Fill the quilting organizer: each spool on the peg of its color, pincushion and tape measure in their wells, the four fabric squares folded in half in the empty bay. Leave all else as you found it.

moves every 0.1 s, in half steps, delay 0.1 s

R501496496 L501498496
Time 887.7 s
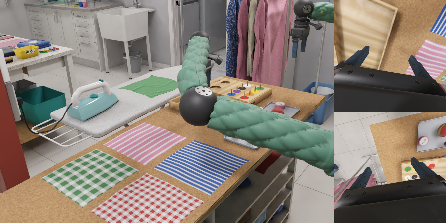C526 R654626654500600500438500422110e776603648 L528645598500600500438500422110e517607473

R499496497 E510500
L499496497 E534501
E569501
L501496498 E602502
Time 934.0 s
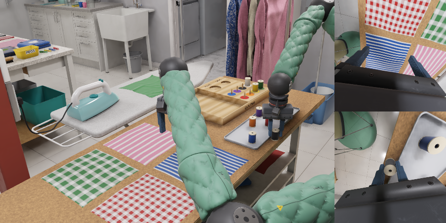C526 R598677547500600500401500515029e671569636 L499639486500600500425500566110e526628371

R502498500500500500494
hold
hold
R504488499
R504478499
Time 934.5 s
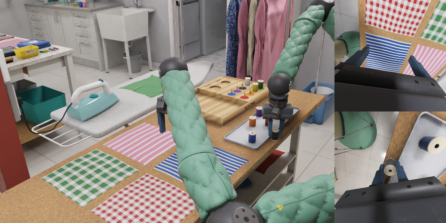C526 R598677547500600500401500515029e671569636 L499639486500600500425500566110e526628371

R502464500
R502450502e513486495
R502434502e521480494
R502420502e528480495
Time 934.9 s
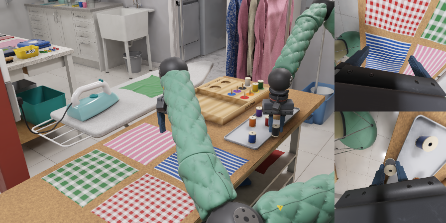C526 R598671547500600500401500515029e674567635 L499639486500600500425500566110e526628371

R503414514e535486502
R502418530e543494510
R498438557e547508522
R498462578
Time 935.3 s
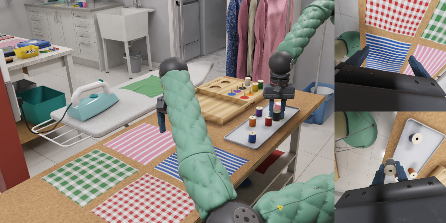C526 R598655550500600500401500515029e683563636 L499639486500600501425500566110e526628371

R494482591
R495492592
R494498591e536532530
R497498592e536530528
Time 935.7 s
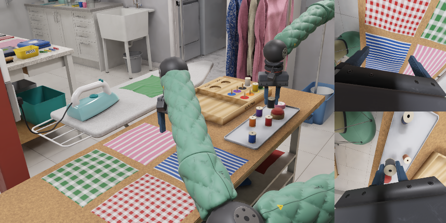C526 R596650567500600500401500515029e694568643 L499639486500600500425500566110e526628371

R497496592e533530526
R497496592e529534525
R495498592e526532522
R495498592
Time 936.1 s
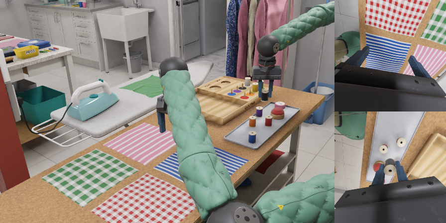C526 R595650586500600500401500515029e703574648 L499639486500600500425500566110e526628371

R495498592
R496498590
R497498592e517524515
R497496592e514520512
